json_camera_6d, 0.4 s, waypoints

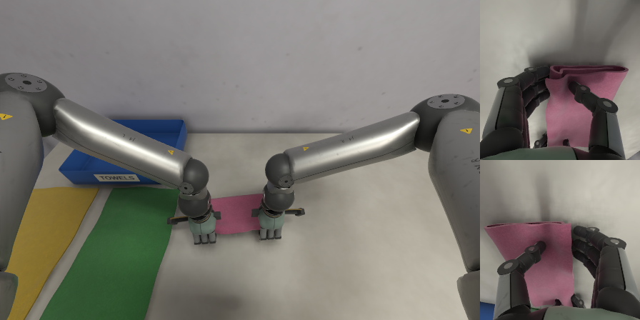R 89 216 666, -1 56 83, 7 82 -56, 44, tips 0 -32 145, 23 30 147, 0 29 147, -23 30 146. L -110 228 656, -1 56 83, -7 -82 56, 30, tips 0 23 144, 23 -24 146, 0 -25 146, -23 -24 146. Base. Head 0 48. Camera 662, 0 -67 -74
{"right": {"position": [0.089, 0.216, 0.666], "rotation": [0.997, -0.054, 0.053, 0.075, 0.825, -0.561], "gripper": 0.044, "thumb": [0.000, -0.032, 0.145], "index": [0.023, 0.030, 0.147], "middle": [0.000, 0.029, 0.147], "ring": [-0.023, 0.030, 0.146]}, "left": {"position": [-0.110, 0.228, 0.656], "rotation": [-0.997, 0.053, -0.051, -0.073, -0.824, 0.562], "gripper": 0.030, "thumb": [0.000, 0.023, 0.144], "index": [0.023, -0.024, 0.146], "middle": [0.000, -0.025, 0.146], "ring": [-0.023, -0.024, 0.146]}, "base": [0.000, 0.000, 0.000], "head": [-0.002, 0.837]}

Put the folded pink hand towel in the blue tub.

{"right": {"position": [0.089, 0.214, 0.669], "rotation": [0.997, -0.056, 0.051, 0.074, 0.842, -0.535], "gripper": 0.033, "thumb": [0.000, -0.025, 0.145], "index": [0.023, 0.024, 0.146], "middle": [0.000, 0.024, 0.147], "ring": [-0.023, 0.025, 0.146]}, "left": {"position": [-0.111, 0.224, 0.659], "rotation": [-0.997, 0.049, -0.056, -0.072, -0.841, 0.536], "gripper": 0.033, "thumb": [0.000, 0.025, 0.145], "index": [0.023, -0.025, 0.146], "middle": [0.000, -0.026, 0.147], "ring": [-0.023, -0.025, 0.146]}, "base": [0.000, 0.000, 0.000], "head": [-0.002, 0.837]}
